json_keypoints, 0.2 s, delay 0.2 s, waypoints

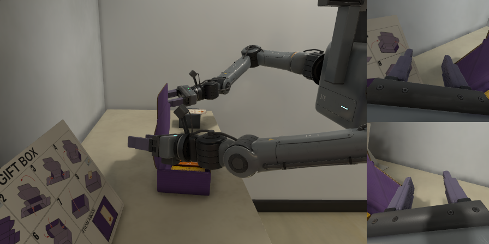R 670 -214 215, 93 33 -13, 36 -90 25, 58. L 726 218 215, 82 -56 -13, -58 -78 -24, 59. Base. Camera 655 909 510, -5 -94 -33, -100 5 3
{"right": {"points": [557.6, -253.9, 231.0, 655.7, -178.6, 205.8, 683.6, -249.3, 225.0]}, "left": {"points": [627.9, 285.4, 231.0, 703.1, 187.1, 205.9, 748.5, 248.4, 224.9]}, "base": [0.0, 0.0, 0.000]}

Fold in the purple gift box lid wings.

{"right": {"points": [514.1, -240.6, 218.8, 613.6, -164.3, 200.8, 640.6, -237.1, 223.5]}, "left": {"points": [581.6, 284.0, 219.7, 658.6, 185.6, 201.4, 702.2, 247.0, 223.7]}, "base": [0.0, -0.1, 0.000]}
